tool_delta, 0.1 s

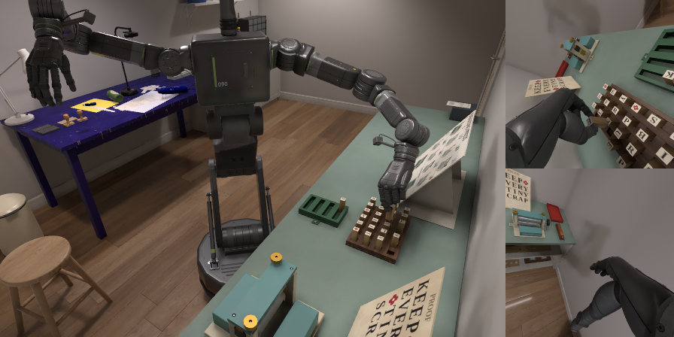R -499 242 798, 0 100 0, 13 0 -99, 96, tips 15 -12 123, 21 106 124, 4 106 125, -13 107 122, -28 104 102. L 394 595 740, 17 97 -20, 78 -1 63, 3, tips 15 -34 124, 16 -59 126, 6 -44 65, -9 -41 57, -21 -41 52. Base. Camera 722, -2 52 85, 100 3 0

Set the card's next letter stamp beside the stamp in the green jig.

R500500500 L552487487514501550497t502488496i502512496m500500499r499500500l500500500 B500500500
